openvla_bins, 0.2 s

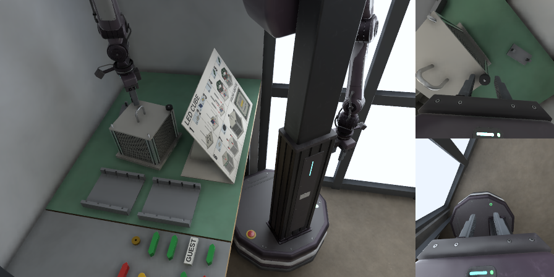R 582 70 1443, 8 69 72, 38 64 -67, 40. L -275 -151 1202, 8 69 72, -40 -64 66, 44. Base. Camera 1724, -8 -69 -72

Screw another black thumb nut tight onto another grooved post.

128 128 128 128 128 128 93 128 122 121 128 128 128 102 128 128 128
